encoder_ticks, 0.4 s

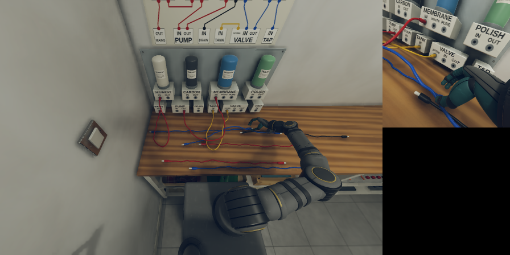R joints 82 87 71 71 -24 46 -46, 534 -238 877, 11 47 -88, 97 15 20, 27, tips 12 20 104, 20 59 105, 5 59 105. Torso joints 571. Base. Head 0 52. Camera 14 157 1536, 61 0 -79, 0 -100 0
2979,3033,2861,2855,1771,2575,1527,27,12,20,104,20,59,105,5,59,105,571,0,0,2048,2047,2641

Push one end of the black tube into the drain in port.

2988,3053,2855,2836,1779,2575,1521,27,12,20,104,20,58,105,5,59,105,571,0,0,2048,2047,2641
